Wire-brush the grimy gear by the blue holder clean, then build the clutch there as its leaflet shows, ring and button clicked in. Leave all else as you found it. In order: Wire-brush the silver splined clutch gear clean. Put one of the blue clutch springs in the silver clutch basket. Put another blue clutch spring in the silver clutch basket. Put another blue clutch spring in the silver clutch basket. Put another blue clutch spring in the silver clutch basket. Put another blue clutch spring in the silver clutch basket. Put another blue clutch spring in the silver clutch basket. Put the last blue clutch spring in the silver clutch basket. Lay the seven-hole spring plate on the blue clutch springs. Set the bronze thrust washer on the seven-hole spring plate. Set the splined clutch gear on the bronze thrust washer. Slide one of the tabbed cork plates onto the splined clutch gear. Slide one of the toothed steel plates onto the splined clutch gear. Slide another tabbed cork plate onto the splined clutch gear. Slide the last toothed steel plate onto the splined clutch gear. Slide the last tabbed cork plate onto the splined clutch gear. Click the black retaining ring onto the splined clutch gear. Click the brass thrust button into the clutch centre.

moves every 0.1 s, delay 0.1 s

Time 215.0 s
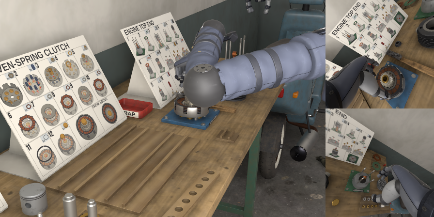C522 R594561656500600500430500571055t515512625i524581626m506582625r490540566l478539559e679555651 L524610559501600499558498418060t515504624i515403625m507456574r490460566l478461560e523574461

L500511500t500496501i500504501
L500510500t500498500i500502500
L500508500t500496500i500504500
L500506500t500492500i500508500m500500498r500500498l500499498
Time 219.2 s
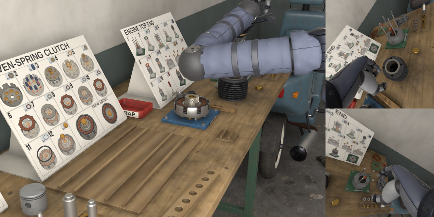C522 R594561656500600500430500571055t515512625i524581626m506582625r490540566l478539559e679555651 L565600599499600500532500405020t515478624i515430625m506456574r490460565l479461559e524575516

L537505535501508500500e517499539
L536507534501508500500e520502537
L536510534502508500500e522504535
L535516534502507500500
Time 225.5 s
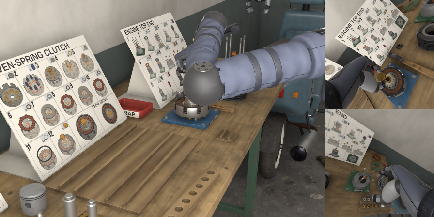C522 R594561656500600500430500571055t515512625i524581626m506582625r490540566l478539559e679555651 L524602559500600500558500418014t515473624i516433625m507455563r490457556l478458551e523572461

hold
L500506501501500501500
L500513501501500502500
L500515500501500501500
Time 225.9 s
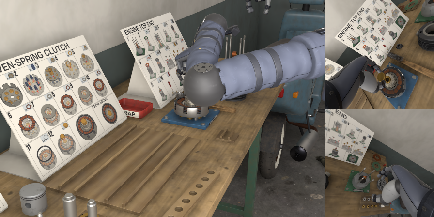C522 R594561656500600500430500571055t515512625i524581626m506582625r490540566l478539559e679555651 L524605559499600501558501419014t515473624i516433625m507455563r490457556l478458551e523574461

L500514500
L500513500
L500512500
L500507500t503481494
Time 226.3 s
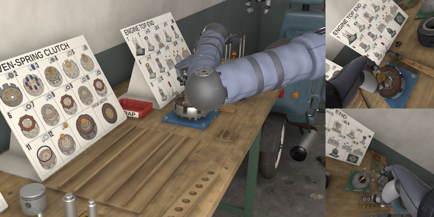C522 R594561656500600500430500571055t515512625i524581626m506582625r490540566l478539559e679555651 L524611559499600501558502418014t515473624i516433625m507455563r490457556l478458551e524576459

hold
hold
hold
Lt501490498i501509498
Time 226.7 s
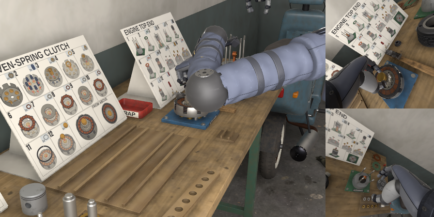C522 R594561655500600500430500571055t515512625i524581626m506582625r490540566l478539559e679555651 L524611559499600502558502419014t516473624i516433625m507455563r490457556l478458551e524576459

Lt499500500i500500501
Lt500501500i500498500
L500500500t500502500i500498500
Lt500503499i500497499
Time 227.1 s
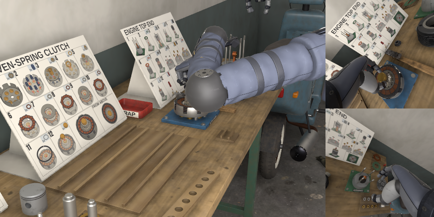C522 R594561656500600500430500571055t515512625i524581626m506582625r490540566l478539559e679555651 L524612559499600501558502419018t516476624i516431626m507455563r490457556l478458551e524576459

Lt500506500i500494500m500501503r500501502l500501501
Li500495500m500501507r500504503l501503503
Lm500502507r500501505l501502505
Lt499501500m500500506r500501504
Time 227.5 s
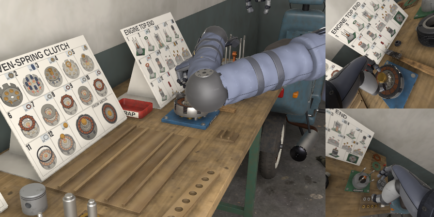C522 R594561656500600500430500571055t515512625i524581626m506582625r490540566l478539559e679555651 L524612559499600501558502419025t516481624i515425625m507457569r490460559l479461554e524576459

Lm500500505r500499505l500500502
L500497500r500501505l500499503e499495500
L500491500
L502487497r500500502l500500503
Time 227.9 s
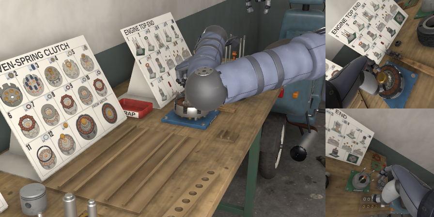C522 R594561656500600500430500571055t515512625i524581626m506582625r490540566l478539559e679555651 L524610559499600502558502419025t515481624i515425625m507457574r490460565l478460557e524574459

L506488492r500500501
L508493488
L508500487m500500501
L506504490
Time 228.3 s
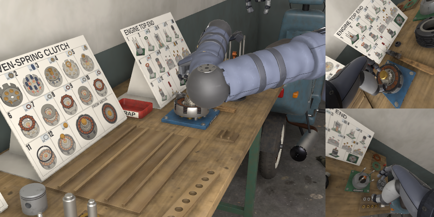C522 R594561656500600500430500571055t515512625i524581626m506582625r490540566l478539559e679555651 L527607555499600502558502419026t515481624i515425625m507457574r490460566l478461559e525572455

L503506495
L501508499
L500508500
L499507500
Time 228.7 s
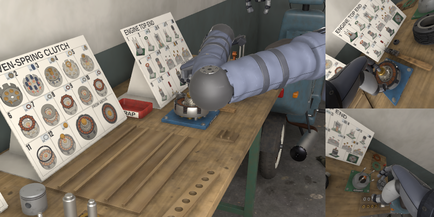C522 R594561656500600500430500571055t515512625i524581626m506582625r490540566l478539559e679555651 L528609553498600502558503419025t515481624i515426625m507457575r490460566l478461559e526572454

L500509499i499499500
L500510499
hold
Li500497501
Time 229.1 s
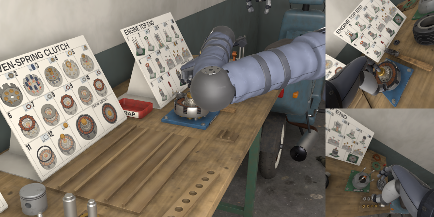C522 R595561655500600500430500571055t515512625i524581626m506582625r490540566l478539559e679555651 L528610554497600504558505419025t515481624i515427625m507457575r490460566l478461559e526573453

L499509499
hold
Li500496501
hold
L499504499i500495501
L499494499
L501480498i500496501
L505467496i500500501
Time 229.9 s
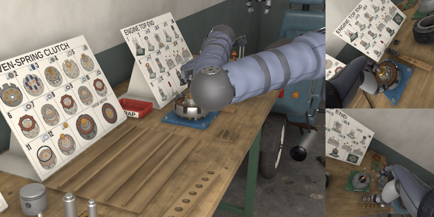C522 R594561656500600500430500571055t515512625i524581626m506582625r490540566l478539559e679555651 L527608553498600502558502419027t515481624i515422626m507457575r490460566l478461559e525571454

L509462493i500502500
L511462490i500503499
L510468490
L508475492
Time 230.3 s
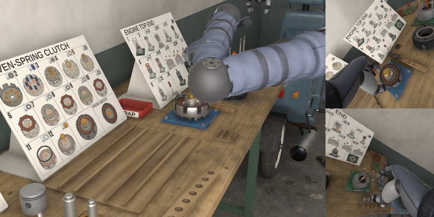C522 R594561656500600500430500571055t515512625i524581626m506582625r490540566l478539559e679555651 L531591550498600502558502419026t515481624i515424625m507457575r490460566l478461559e525566454

L505484495
hold
L500499500
hold
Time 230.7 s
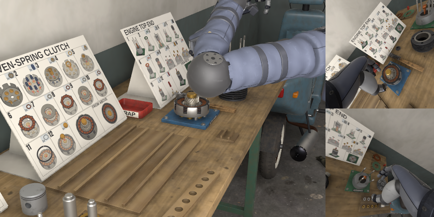C522 R594561656500600500430500571055t515512625i524581626m506582625r490540566l478539559e679555651 L533586548499600502558502419026t515481624i515425625m507457575r490460566l478461559e524565454

L500500500
hold
hold
hold
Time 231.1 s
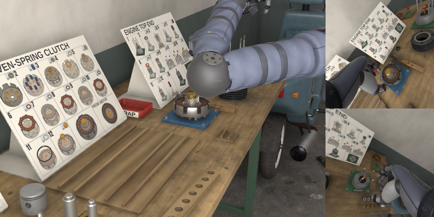C522 R594561656500600500430500571055t515512625i524581626m506582625r490540566l478539559e679555651 L533586548499600501558502419026t515481624i515425625m507457575r490460566l478461559e524565454

hold
hold
hold
hold
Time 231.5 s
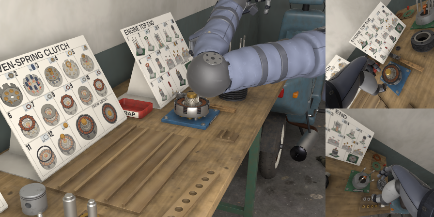C522 R594561656500600500430500571055t515512625i524581626m506582625r490540566l478539559e679555651 L533586548499600501558502419026t515481624i515425625m507457575r490460566l478461559e524565454

done
